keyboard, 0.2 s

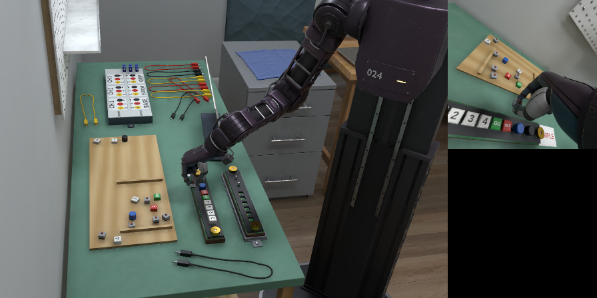R -24 814 1088, -1 100 0, -99 -1 10, 4, tips 12 26 104, 14 49 106, 6 36 54, -8 34 50, -18 33 44. Base. Camera 896, 4 54 84, 100 -7 0

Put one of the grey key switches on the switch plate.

> d48 s23 q6 x4 middle 0 1 -1 little 0 1 -1
